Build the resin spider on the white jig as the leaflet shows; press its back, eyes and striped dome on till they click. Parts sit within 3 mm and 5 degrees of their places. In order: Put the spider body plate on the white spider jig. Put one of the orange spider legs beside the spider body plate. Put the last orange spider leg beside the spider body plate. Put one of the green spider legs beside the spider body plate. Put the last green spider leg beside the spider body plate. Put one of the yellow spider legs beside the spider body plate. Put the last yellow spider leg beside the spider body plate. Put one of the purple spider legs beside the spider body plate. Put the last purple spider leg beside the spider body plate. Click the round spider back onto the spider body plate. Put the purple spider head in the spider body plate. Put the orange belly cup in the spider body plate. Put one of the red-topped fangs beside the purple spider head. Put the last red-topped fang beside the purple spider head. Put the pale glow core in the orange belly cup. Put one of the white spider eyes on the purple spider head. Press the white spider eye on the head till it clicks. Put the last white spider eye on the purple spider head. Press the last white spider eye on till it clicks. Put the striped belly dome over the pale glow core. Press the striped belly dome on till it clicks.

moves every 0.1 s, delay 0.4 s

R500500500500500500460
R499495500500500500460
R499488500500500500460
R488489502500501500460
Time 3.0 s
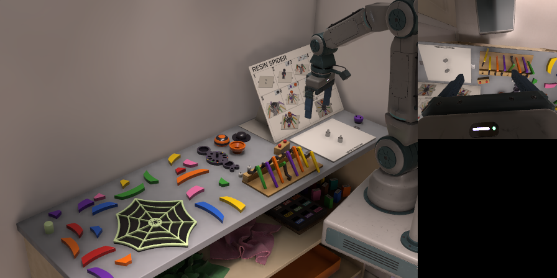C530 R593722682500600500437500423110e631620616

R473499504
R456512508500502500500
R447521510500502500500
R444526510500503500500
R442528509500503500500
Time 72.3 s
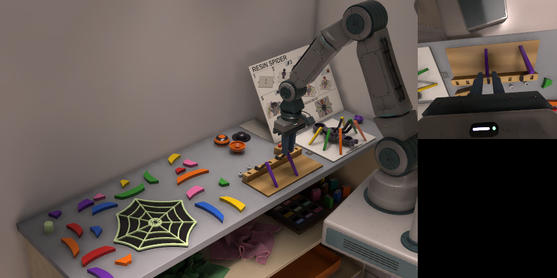C530 R571759676500600500424500434020e608630639

hold
hold
R500500500500500500480
hold
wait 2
R500495500
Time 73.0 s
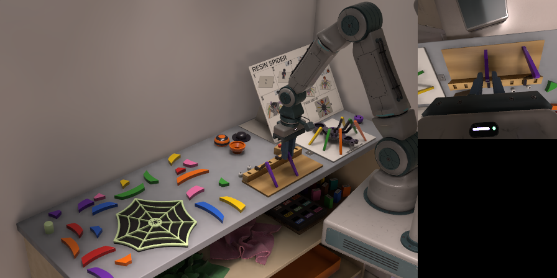C530 R571763676500600500424500434020e606632641

R500487500
R500478507500496500500
R501473518500488500500
R501476533500479500500
R502484547500472500500
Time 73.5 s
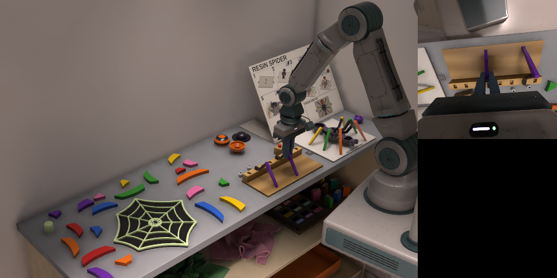C530 R571762676500600500424500434008e607632640

R505493554500467500500
R510497555500464500500
R515498551500462500500
R519497547500461500500
R522498544501460500500
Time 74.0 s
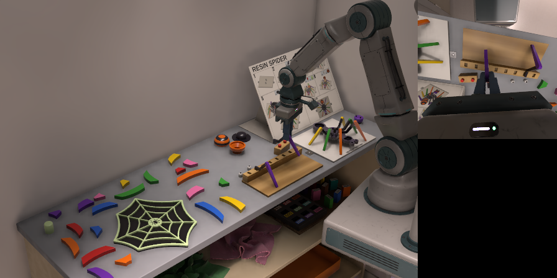C530 R571751691500600500449500414008e612630642

R525498542501460500500e524512526
R527498540500460500500e525513526
R529497540500460500500
R530497538500459500500
R532498536500460500500
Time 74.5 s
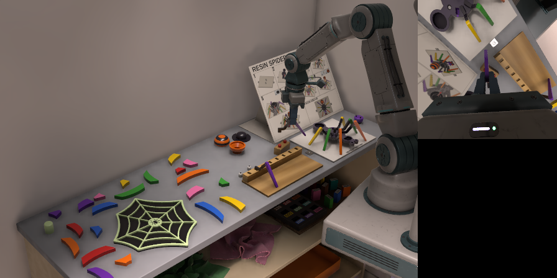C530 R580750715500600499513499401008e619637657

R536498535500460501500
R540498533500461501500
R543498529501464500500
R544499523501467500500
R542502519500472500500
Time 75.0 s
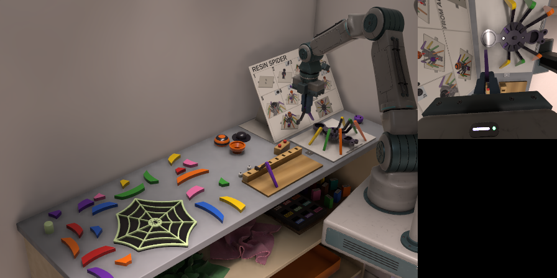C530 R596749734501600499574499433008e631644669

R538508515500477500500
R527515511500484500500
R514521505500490500500
R505520502500494500500
R501515500
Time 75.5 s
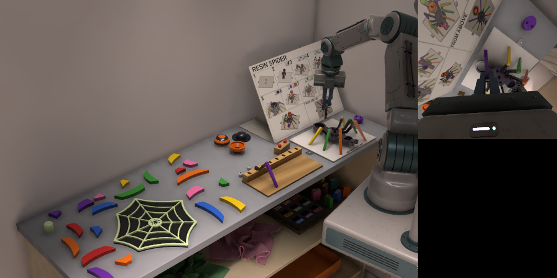C530 R617749747500600499599500484008e646650675

R500509500
R500505499
hold
hold
hold
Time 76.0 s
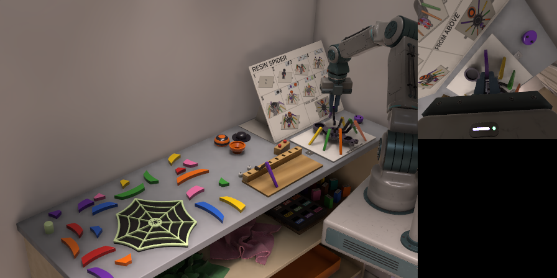C530 R623758749500600499600500498008e651655678

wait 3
R499501500
R498503500
R498505500501500499500
R499506500
R499505500
R500505500
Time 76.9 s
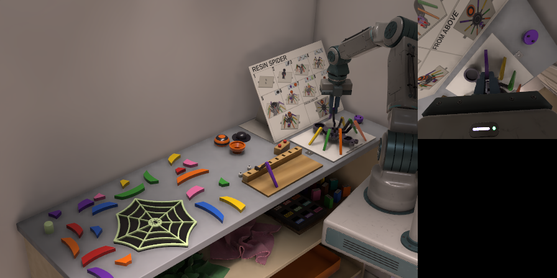C530 R623759749500600499600500498008e651655679

R500504500
R500505500
R500505500
R500505500
R500503500
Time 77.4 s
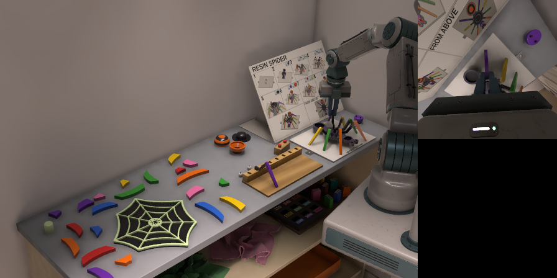C530 R622761749501600500600499498008e650656680

hold
hold
hold
R500501500500500500512
hold
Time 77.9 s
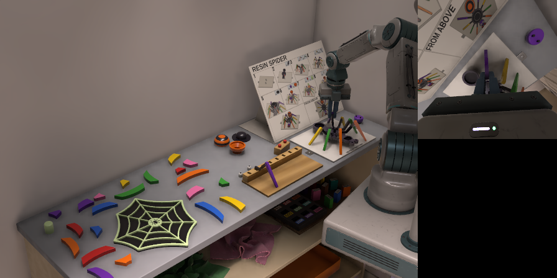C530 R622763748501600500600499498008e650657680

hold
hold
R500495500
R500487500
R497477497500503501500
R492468490500508500500
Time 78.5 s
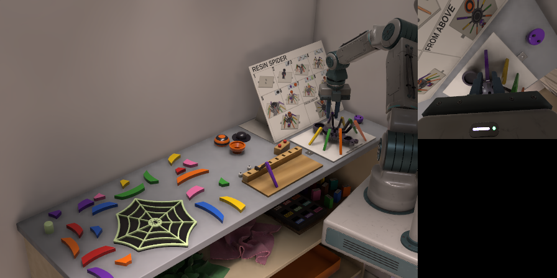C530 R622763748501600499600499498020e650657681

R482470477500515500500
R471479463500522500500
R465490454500527500500
R463494452500531500500
R464496453499534500500
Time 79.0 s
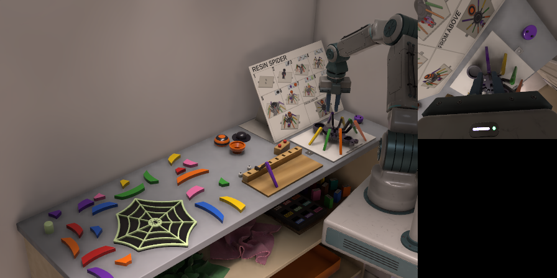C530 R620753746501600500600499491020e650653677

R465496455499536500500
R466497456499536500500
R467496457500537500500
R467496457500537500500
R467496458500538500500
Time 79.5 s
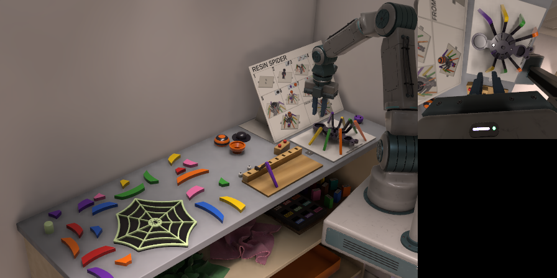C530 R603749724500600500582499443020e638639663

R468497458499538500500
R468497458499538500500
R467497457499537500500
R466496456500537500500
R466496456500536500500
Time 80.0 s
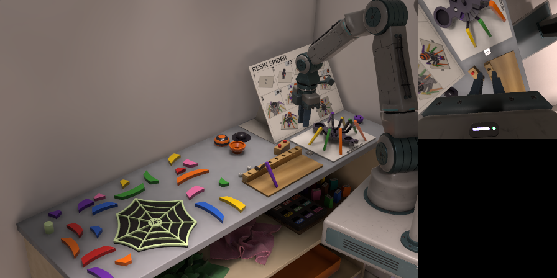C530 R586747703501600500530500405020e626631650

R466496455500535500500
R466497456499533500500
R467497457499530500500
R470499461500525500500
R474503465500520500500
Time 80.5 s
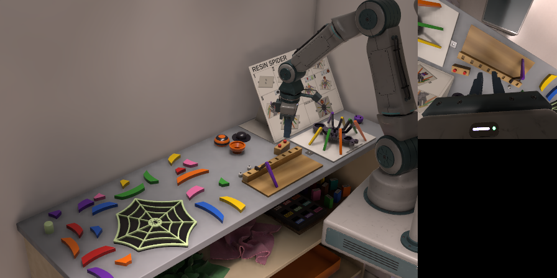C530 R569745681501600500467500405020e617627638

R481510474500514500500
R489518485499510501500
R495519495499506501500
R499515499
R500509500500501500500
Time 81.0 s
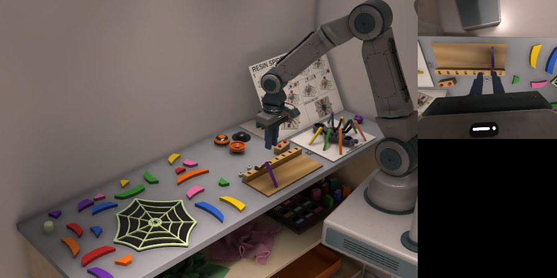C530 R553745661501600500430500429020e610627630

R500505500
R500502500
hold
hold
hold
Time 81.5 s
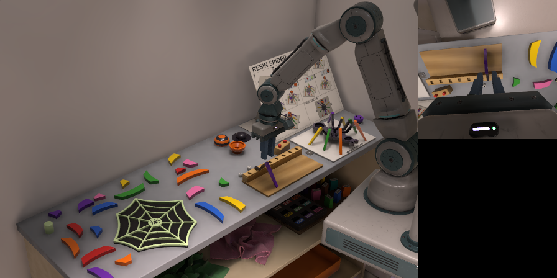C530 R551752659500600499424500435020e605629632

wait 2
R501507501
R501514503501500500500
R500520503
R500521501
R500519500
R500513500
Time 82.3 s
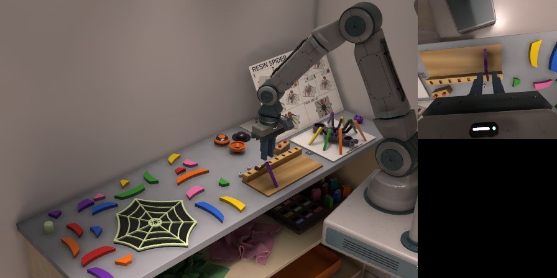C530 R551753659500600499424500435020e604630632

R500506500
hold
hold
hold
R500500500500500500480
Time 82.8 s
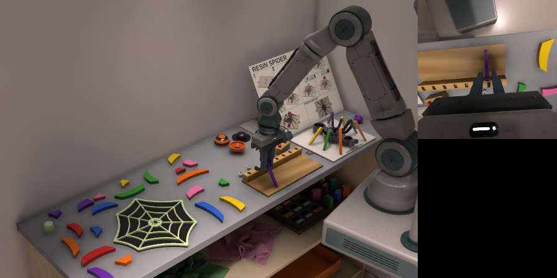C530 R551762660501600500424500435020e599633636

hold
hold
hold
R500495500
R500487500
R503478505500504500500
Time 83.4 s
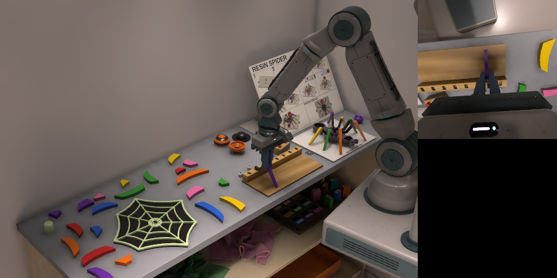C530 R551763660500600500424500435008e598633636

R509472513500511500500
R517475525500521500500
R525484536500529500500e518494504
R530493542500534500500
R531497543500536500500
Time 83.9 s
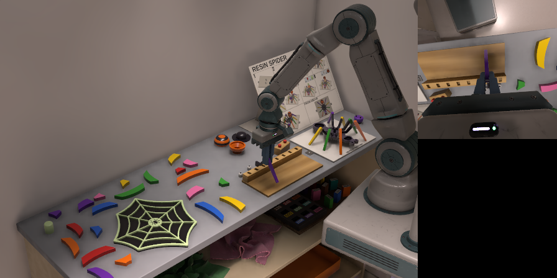C530 R552757661500600500422500437008e601631634

R529498541500538500500
R528498540500539499500
R527498539500540499500
R526498538500540500500
R526498537500540500500
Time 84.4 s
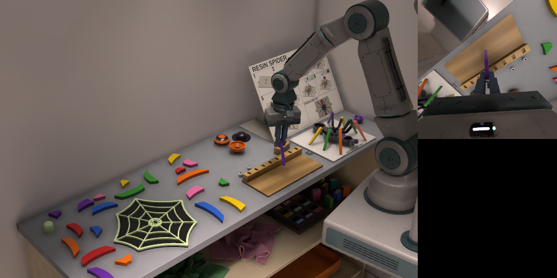C530 R566751679500600500401500487008e609629636

R526498537500540500500
R526498537500540499500
R526498538501539499500
R527498539501539500500
R528498540501538500500
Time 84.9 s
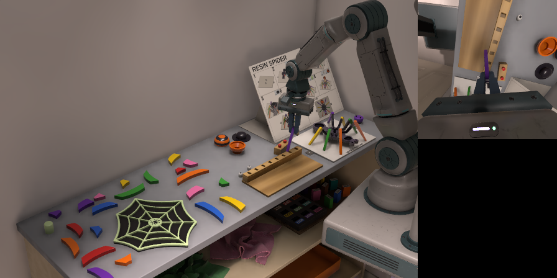C530 R579750698500600499416501554008e610631641

R529498540500536500500
R528499539500532500500
R525503535500528500500
R522509530501522499500
R515516522501516499500
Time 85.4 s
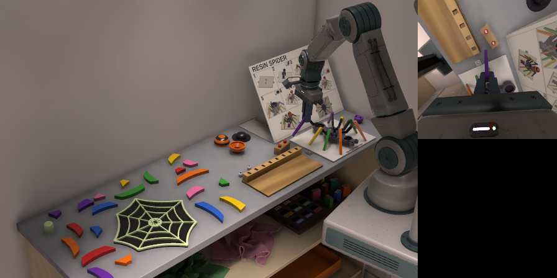C530 R593749717501600499469501595008e608635649

R507521512500510500500
R502520504500505500500
R500515500
R500508499
R500504500
